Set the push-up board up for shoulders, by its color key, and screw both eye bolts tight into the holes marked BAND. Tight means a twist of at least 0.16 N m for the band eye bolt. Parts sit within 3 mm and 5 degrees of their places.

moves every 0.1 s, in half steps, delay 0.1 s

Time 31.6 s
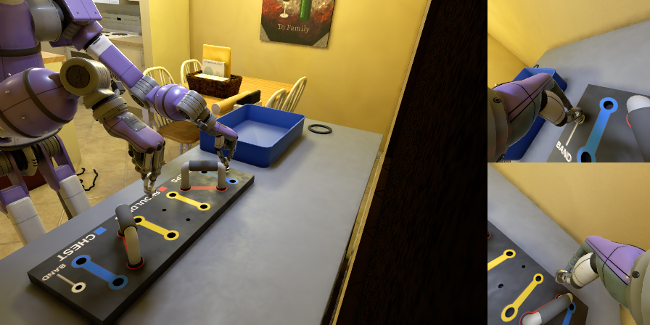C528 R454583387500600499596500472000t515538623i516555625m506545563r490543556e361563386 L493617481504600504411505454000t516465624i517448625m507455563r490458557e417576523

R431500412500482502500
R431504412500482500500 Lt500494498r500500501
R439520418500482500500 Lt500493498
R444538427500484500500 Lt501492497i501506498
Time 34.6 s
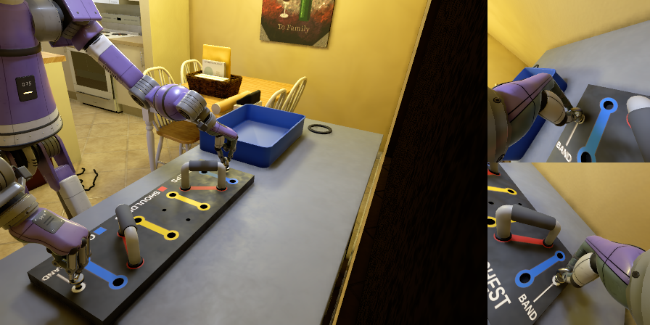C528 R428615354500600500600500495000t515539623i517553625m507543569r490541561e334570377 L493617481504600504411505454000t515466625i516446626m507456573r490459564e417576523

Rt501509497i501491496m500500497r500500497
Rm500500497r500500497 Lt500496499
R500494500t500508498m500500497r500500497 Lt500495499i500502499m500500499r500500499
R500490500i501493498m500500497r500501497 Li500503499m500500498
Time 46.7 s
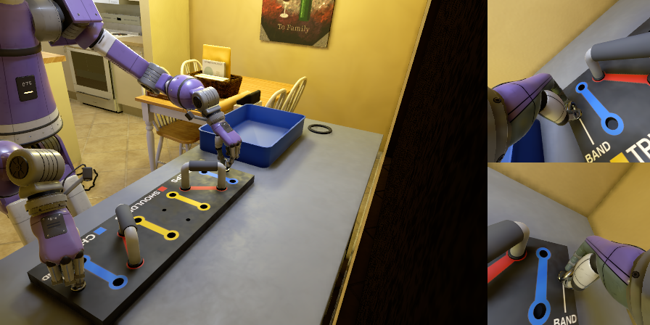C528 R428621355500600500554500416006t509531624i516561626m506544574r490540566e341581392 L493621481500600500420500561000t523464624i516441625m506456570r490460563e419568545

Rt513504500 Li500499500m500500502
Rt514504500 Lr500500501
R500502500500502500500t515505500i499499500
Rt515505499
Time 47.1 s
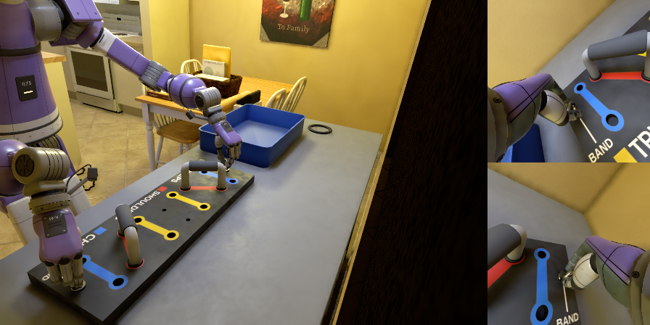C528 R428621355500600500552500414006t510532624i516561626m506544574r490540566e342581393 L493621481501600500422501563000t523464624i516441625m506456572r490459564e420567546

R500500500500500500500t516502499i498502500 L498502496500500502500t492503500i500499500
R500500500500492500500t517496499i498508500 L498500496500492502500t491509501i499492501m500500501r500501501
R500498500500484500500t518488499i497516499e487494483 L496498496500482502500t491522502i499479502
R502496500500474500500t518481499i497524499 L496498496502474500500t492529501i499472500m500500502r500500502
R502492498500468500500t513478497i497529497 L500496500502468500500t496526499i500477499r500500501
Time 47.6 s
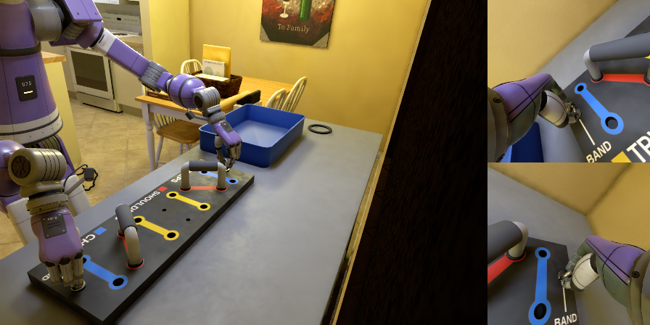C528 R428621355500600500559500419020t523522624i514571625m507544574r490540566e339580390 L493620480500600499417500556020t517477625i515427627m506456573r490460565e419568545

R500484500500466500500t496481500i501517499 L502486502500464500500t499514499i500488499
R500472500500468500500t489490501i502505501 L502472502500466500500
R498450500502476500500t487498502 L498448502500476500500t500501500
R498428502502484500500i501497501 L494430500500484500500t500499500
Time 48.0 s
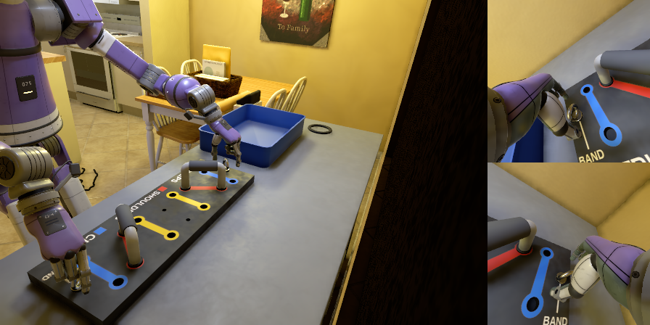C528 R428618355500600499575500433050t524503624i514593624m506544574r490540566e336579387 L493618480500600500407500537048t515496624i515410626m506456574r490460566e418570544

R485422515500488500500t496501500 L478422505502488500500
R470424532500490500500 L455426507502490500500
R453434549500492500500 L435434510500492500500
R447444555502494500500 L425444510500492502500
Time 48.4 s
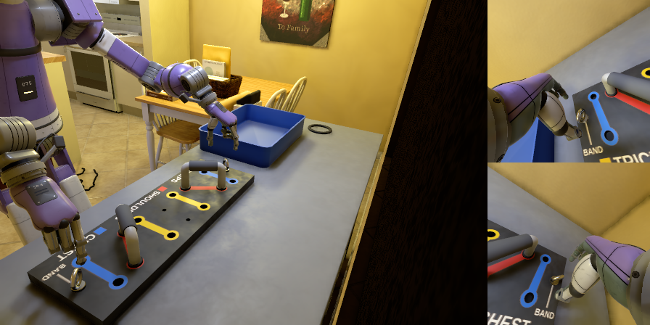C528 R425603358500600499581499442047t515504624i515590625m506544574r490540566e333575382 L488602481501600500404501528047t515496624i515410626m506456574r490460566e419567547

R455458547502496502500 L435458508
R468470532502496502500 L454470505502496502500
R485486515 L478488503
R496496506 L492494502
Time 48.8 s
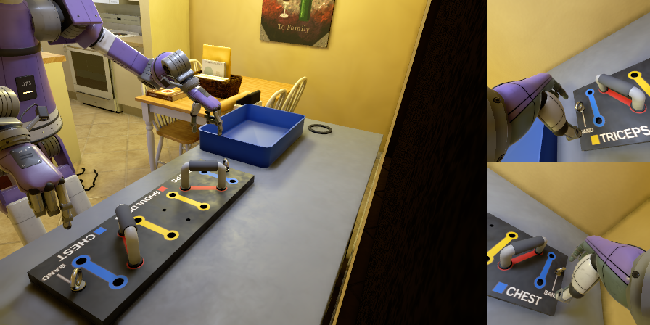C528 R416593368500600500583499445048t515504624i515590625m506544574r490540566e327576381 L476593483500600500403500524047t515496624i515410626m506456574r490460566e417566552

hold
L500500500
R500500500
hold
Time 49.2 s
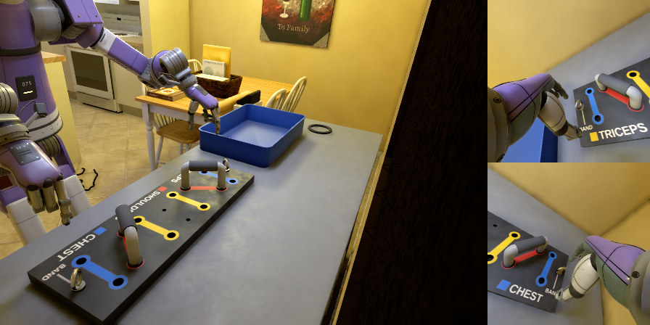C528 R415592368500600500584500445048t515504624i515590625m506544574r490540566e327576381 L475592483500600500403500523047t515496624i515410626m506456574r490460566e417566552

hold
hold
hold
hold
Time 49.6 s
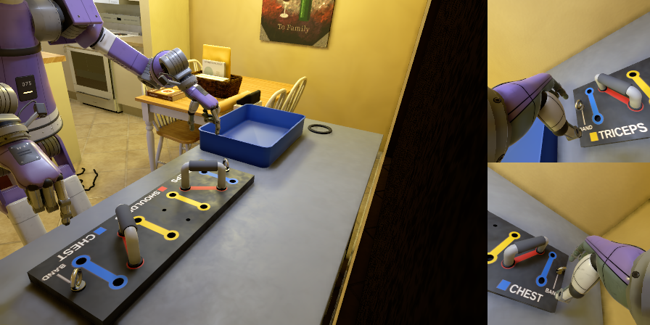C528 R415592368500600500584500445048t515504624i515590625m506544574r490540566e327576381 L475592483500600500403500523047t515496624i515410626m506456574r490460566e417566552

hold
hold
hold
hold
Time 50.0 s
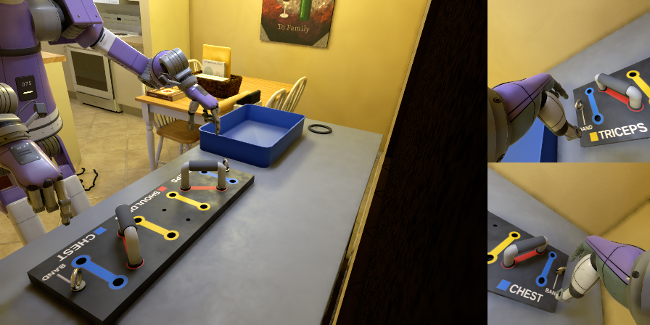C528 R415592368500600500584500445048t515504624i515590625m506544574r490540566e327576381 L475592483500600500403500523047t515496624i515410626m506456574r490460566e417566552

done
